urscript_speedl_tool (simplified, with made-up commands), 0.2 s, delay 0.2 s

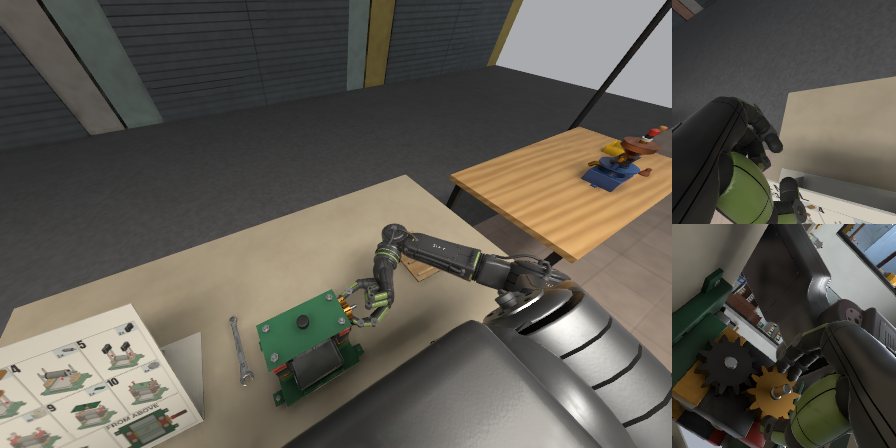R 32 497 202, -89 2 -46, 45 10 -89, 39, tips 15 17 124, 23 72 125, 7 71 125, -10 43 56, -22 41 51. L -478 264 109, 0 100 0, 88 0 -47, 14, tips 17 -26 106, 17 -68 107, 6 -43 74, -10 -40 66, -21 -39 59. Base. Head -28 47. Camera 1423, 0 73 68, 100 0 0

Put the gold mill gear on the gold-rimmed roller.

right: speedl(in_tool([-0.004, -0.004, 0.007, 0.00, 0.00, 0.00]), a=5)
right: rq_move(191)
right: set_thumb([0.009, 0.070, -0.054])
right: set_index([-0.004, -0.036, -0.014])
right: set_middle([-0.003, -0.034, -0.013])
right: set_ring([0.000, 0.000, 0.000])
right: set_little([0.000, 0.000, 0.000])
left: speedl(in_tool([0.000, 0.000, 0.000, 0.00, 0.00, 0.00]), a=5)
left: rq_move(217)
left: set_thumb([0.000, 0.000, 0.000])
left: set_index([0.000, 0.000, 0.000])
left: set_middle([0.000, 0.000, 0.000])
left: set_ring([0.000, 0.000, 0.000])
left: set_little([0.000, 0.000, 0.000])
set_base([0.000, 0.000, 0.00])
set_head([0.00, 0.00])
